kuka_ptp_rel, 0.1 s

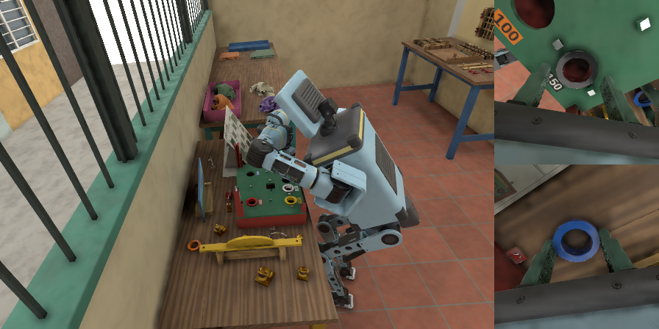R joints 127 44 -100 108 -91 82 59, 505 -205 22, 0 0 -100, 9 -100 0, 56. L joints 146 3 -99 109 -73 75 -13, 364 -63 112, 1 -2 -100, 91 -42 2, 67. Torso joints 292. Base. Camera 63 1210 1065, 30 -75 -58, -94 -32 -8

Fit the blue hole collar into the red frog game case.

R: PTP_REL {A1 0.79, A2 0.12, A3 0.63, A4 0.17, A5 0.88, A6 0.96, A7 -0.03}
R: GRIP(47.0)
